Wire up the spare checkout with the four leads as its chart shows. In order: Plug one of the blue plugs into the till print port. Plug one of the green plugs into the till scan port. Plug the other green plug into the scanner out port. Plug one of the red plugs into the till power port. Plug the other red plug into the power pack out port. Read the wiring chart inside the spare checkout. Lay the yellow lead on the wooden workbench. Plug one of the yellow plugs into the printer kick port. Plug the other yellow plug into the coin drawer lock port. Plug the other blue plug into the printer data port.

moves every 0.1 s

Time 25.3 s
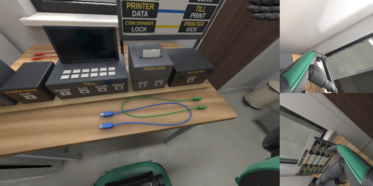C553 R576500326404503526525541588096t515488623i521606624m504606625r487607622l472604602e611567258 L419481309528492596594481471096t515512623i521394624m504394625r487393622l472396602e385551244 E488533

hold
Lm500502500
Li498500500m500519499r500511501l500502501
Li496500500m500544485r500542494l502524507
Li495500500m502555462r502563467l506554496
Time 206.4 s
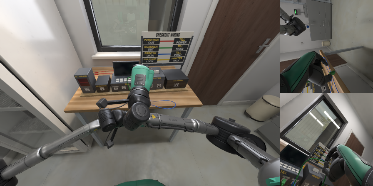C542 R500556339510554583507416554000t518539607i520551609m507545563r490543556l478542551e575580286 L504612323516566574403494526017t515475624i516430626m506456574r490460566l479460559e401586254 E494534

L507521514502497506500
L506513515501498504500
L505506517
L504502517e507497513
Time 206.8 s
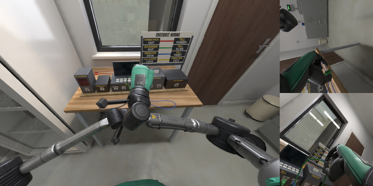C542 R500556339510554583507416554000t518539607i520551609m507545563r490543556l478542551e574580286 L506617329511565575403489523017t515475624i516430626m506456574r490460566l479460559e407588257 E494534

L504501516
L502501511
hold
hold
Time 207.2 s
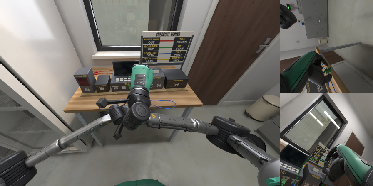C542 R500556339510554583507416554000t518539607i520551609m507545563r490543556l478542551e574580286 L507617333511565575403489523017t515475624i516430626m506456574r490460566l479460559e409587260 E494534

L500499499
hold
L501500501t500497501i499505500
L501500503
L501499505t500496500i500506500
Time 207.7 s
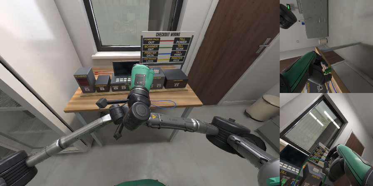C542 R500556339510554583507416554000t518539607i520551609m507545563r490543556l478542551e574580286 L507617333511565575403489523013t515473625i515433626m506456574r490460566l479460559e409587260 E494534

L501499504t500494500i500506500
L501499503i501506500
Lt500496500i501506500
Lt500495500i501506500
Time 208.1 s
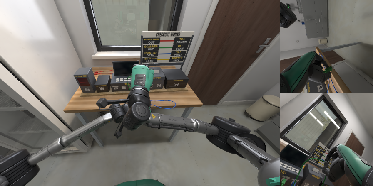C542 R500556339510554583507416554000t518539607i520551609m507545563r490543556l478542551e574580286 L508617335511565575403489523004t515468625i516440626m506456574r490460566l479460559e410587261 E494534

Lt500495500i500506500
Lt500495500i500506500
Lt501496498i501505498m500500499
Lt501492497i501509496m500500498r500500498l500500498
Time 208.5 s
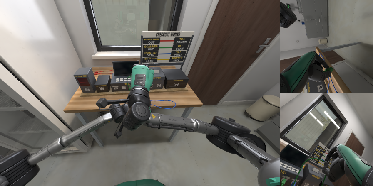C542 R500556339510554583507416554000t518539607i520551609m507545563r490543556l478542551e574580286 L508617335511565575403489523001t514466625i516444627m506456574r490460566l479460559e410587261 E494534

Lt502488495i502512494m500500497r500500497
Li502511496m500500497r500500497l501500497
Lt502488496m500500497r500500497
Lm500500497r500500497l501499498
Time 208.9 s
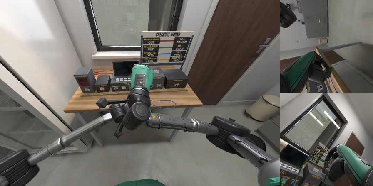C542 R500556339510554583507416554000t518539607i520551609m507545563r490543556l478542551e574580286 L508617335511565575403489523000t515465624i516445625m506456571r490460563l479460556e410587261 E494534

Lm500500497r500500497l500500498
hold
R499500500 L498499500501501501500m500500497r500499497l500500498
R494505501500498499500 L485497499504503503500
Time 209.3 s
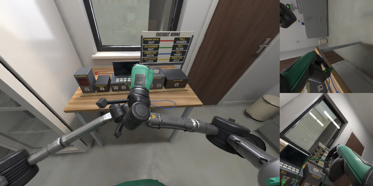C542 R500556339510554583507416554000t518539607i520551609m507545563r490543556l478542551e574580286 L507617335511565575404488524000t515465624i516445626m506456567r490460559l479460554e409587261 E494534

R488511501499495499500e500500500 L471493499507506506500
R484515501499494500500e500501499 L458490499510509509500m500500497r500499498l500499498
R483515501499493500500 L453489500511511511500
R482517501499493500500 L450489500512511512500
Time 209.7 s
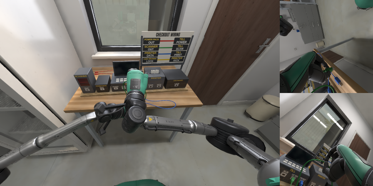C542 R494562339504555583502417555000t518539607i520551609m507545563r490543556l478542551e574581286 L491613335513555582410473533000t515465624i516445626m507456564r490458557l478459552e397579257 E494534

R481518501498492500500 L451489500512511511500i502512496m500499498r499499499l500499499e464468483
R479518502498492500500 L452490501512511511500e467467481
R479519502499492500500 L453491503512511511500
R479519502499492500500 L455493504512511511500
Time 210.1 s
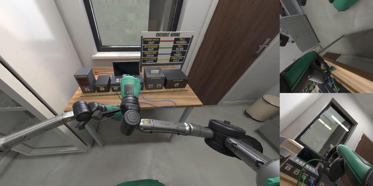C542 R485570340495557582496418556000t518539607i520551609m507545563r490543556l478542551e573583285 L472609336519543588421454540000t514465624i517445626m507455562r490458556l478458551e384567250 E494534

R479520502498491499500 L456494506512511511500
R479519502498491499500 L457495507512511512500
R480519503499492500500e497500501 L457495507513511512500
R480518502499492500500 L458495508513511511500
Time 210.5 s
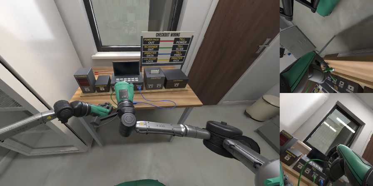C542 R476578342486558580489419557000t518539607i520551608m507545563r490543556l478542551e571584284 L455606338527531591436435541000t514465624i517445626m507455562r490458556l478458551e377558242 E494534

R479518502499492500500 L458496509512511511500
R479519502498491500500 L460498511512512512500
R479520502498491500500 L462500512512512512500
R480519502498492500500 L464500513513511511500
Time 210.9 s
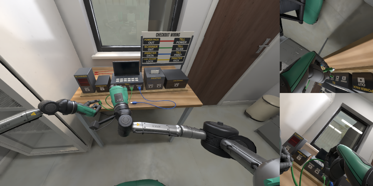C542 R468586342477560577482420557000t518539607i520551608m507545563r490543556l478542551e569584284 L439605343538521590453420538000t514465624i517445626m507455562r490458556l478458551e375554237 E494534

R479519502499492500500 L464500514513511511500
R479518503499492500500e493499503 L464501514513511512500
R479519502499491500500e493498504 L465501515512511512500
R480518502499491500500 L467502517512511512500
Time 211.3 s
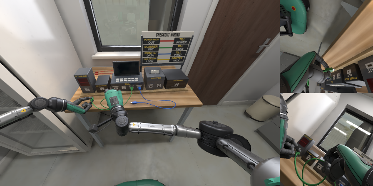C542 R459593343469561573475421556000t518539607i520551608m507545563r490543556l478542551e566584285 L426605349549512586471409529000t514465624i517445626m507455562r490458556l478458551e374554236 E494534

R480519502498492499500 L469503519512511511500
R479519503498492499500 L470505520513511511500
R479518503498492500500 L471506520513511511500
R482516503499493500500 L471506521513511512500
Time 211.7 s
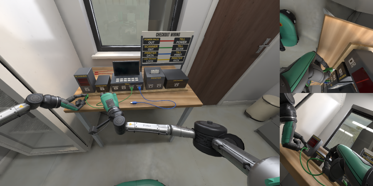C542 R450601344462563568468423555000t518539607i520551608m507545563r490543556l478542551e562585285 L414607356561506579489402516000t514465624i517445626m507455562r490458556l478458551e376558239 E494534

R485514502499494500500 L472507522512510511500
R487513501499494500500 L479510525508507508500
R487512501499494500500e493498502 L488513526504504505500
R492507501e495497503 L496509519502501502500
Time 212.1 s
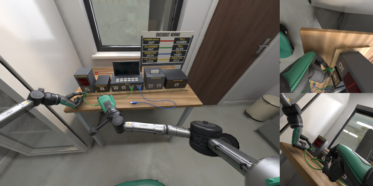C542 R444606345457564564464423553000t518539607i520551608m507545563r490543556l478542551e558585285 L407611366568504573500400506000t514465624i517445626m507455562r490458556l478458551e382564248 E494534

L499504508
R500499499
hold
hold
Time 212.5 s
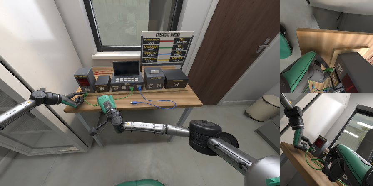C542 R444606345457564564464423553000t518539607i520551608m507545563r490543556l478542551e558585286 L407612367567504574500400506000t514465624i517445626m507455562r490458556l478458551e383565250 E494534

L500500500
hold
hold
hold
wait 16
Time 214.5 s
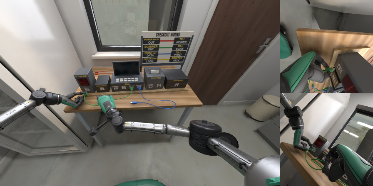C542 R444606345457564564464423553000t518539607i520551608m507545563r490543556l478542551e558585286 L407612367567504574500400506000t514465624i517445626m507455562r490458556l478458551e383565250 E494534

L498500504499502502500
L497501508499503503500
L497502510498504503500
L498502509498503503500
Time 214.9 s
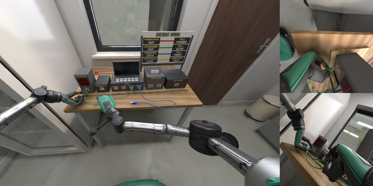C542 R444606345457564564464423553000t518539607i520551608m507545563r490543556l478542551e558585286 L406613370570508571503400508000t514465624i517445626m507455562r490458556l478458551e385565254 E494534

L498500506499502502500
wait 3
L500500500
hold
hold
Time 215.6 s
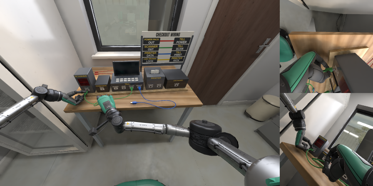C542 R444606345457564564464423553000t518539607i520551608m507545563r490543556l478542551e558585286 L406613371571509570505400508000t514465624i517445626m507455562r490458556l478458551e387565256 E494534

hold
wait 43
Lt504489497r500499500
hold
hold
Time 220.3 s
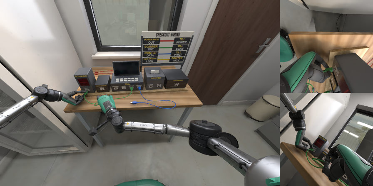C542 R444606345457564564464423553000t518539607i520551608m507545563r490543556l478542551e558585286 L406613371571509570505400508000t515465624i517445626m507455562r490457556l478458551e387565256 E494534

hold
hold
hold
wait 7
Lt502488497
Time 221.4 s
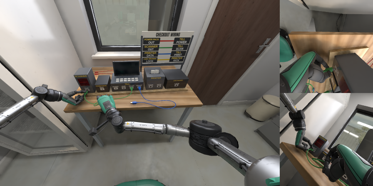C542 R444606345457564564464423553000t518539607i520551608m507545563r490543556l478542551e558585286 L406613371571509570505400508000t515465624i517445626m507455562r490457556l478458551e387565256 E494534

hold
hold
hold
hold
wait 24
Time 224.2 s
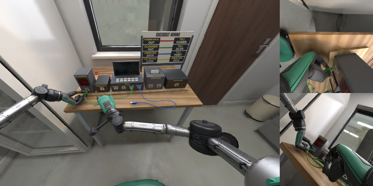C542 R444606345457564564464423553000t518539607i520551608m507545563r490543556l478542551e558585286 L406613371571509570505400508000t515465624i517445626m507455562r490457556l478458551e387565256 E494534

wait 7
Lt501488496i501511496
hold
hold
hold
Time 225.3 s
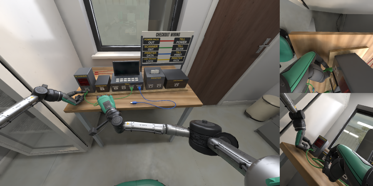C542 R444606345457564564464423553000t518539607i520551608m507545563r490543556l478542551e558585286 L406613371571509570505400508000t514464624i516445626m507455562r490457556l478458551e387565256 E494534

hold
hold
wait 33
Lt504488496
hold
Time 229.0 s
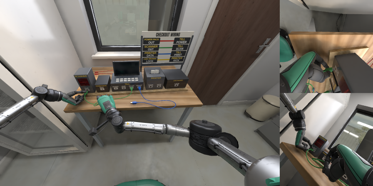C542 R444606345457564564464423553000t518539607i520551608m507545563r490543556l478542551e558585286 L406613371571509570505400508000t514464624i516445626m507455562r490457556l478458551e387565256 E494534

hold
hold
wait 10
Lt502488496
hold
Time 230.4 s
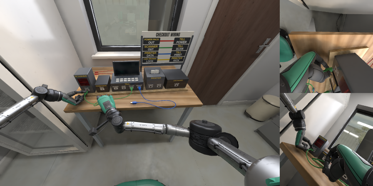C542 R444606345457564564464423553000t518539607i520551608m507545563r490543556l478542551e558585286 L406613371571509570505400508000t514464624i516445626m507455562r490457556l478458551e387565256 E494534

hold
hold
hold
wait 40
L500499502499500501500
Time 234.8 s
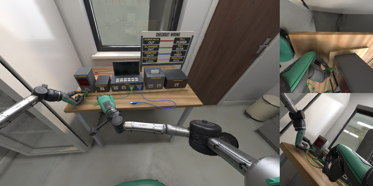C542 R444606345457564564464423553000t518539607i520551608m507545563r490543556l478542551e558585286 L406613371571509570505400508000t514464624i516445626m507455562r490457556l478458551e387565256 E494534

L500499503499500502500
hold
L500500501
L500500502
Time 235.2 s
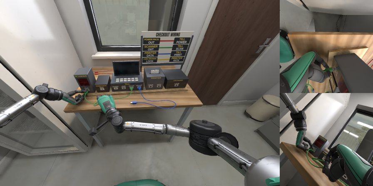C542 R444606345457564564464423553000t518539607i520551608m507545563r490543556l478542551e558585286 L406613372571511570506401509000t514464624i516445626m507455562r490457556l478458551e387565257 E494534

L500500503
L500500503
L500499503
hold
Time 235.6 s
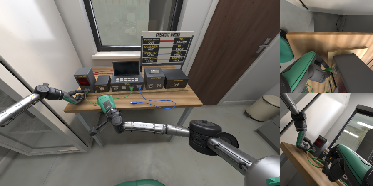C542 R444606345457564564464423553000t518539607i520551608m507545563r490543556l478542551e558585286 L406613373571511570506401509000t513464624i516444626m507455562r490457556l478458551e388565259 E494534

L500499502
hold
hold
L500499500
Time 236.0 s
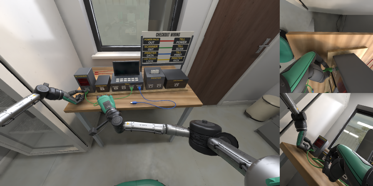C542 R444606345457564564464423553000t518539607i520551608m507545563r490543556l478542551e558585286 L406613373571511570506401509000t513464624i516444626m507455562r490457556l478458551e388565259 E494534

L500499499
hold
L500499500
L500499501
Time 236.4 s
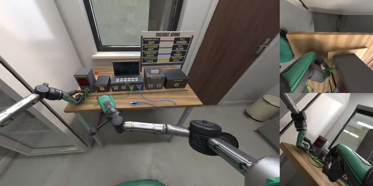C542 R444606345457564564464423553000t518539607i520551608m507545563r490543556l478542551e558585286 L406613372570511570506401509000t513464624i516444626m507455562r490457556l478458551e388565258 E494534

hold
L500499502
L500499503
hold
hold
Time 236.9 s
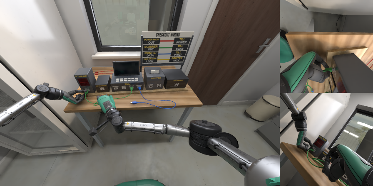C542 R444606345457564564464423553000t518539607i520551608m507545563r490543556l478542551e558585286 L406613373571511570506401509000t513464624i516444626m507455562r490457556l478458551e388565259 E494534

hold
L500499503497500499500t504484495i503516494
L500498504494500498500t504483494i503517493
Lt505483494
hold
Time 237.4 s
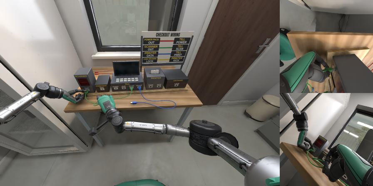C542 R444606345457564564464423553000t518539607i520551608m507545563r490543556l478542551e558585286 L406612373571513569505401514000t512463624i516444626m507455562r490457556l478458551e389564262 E494534

hold
L499499504497500498500
L499499505494500496500
hold
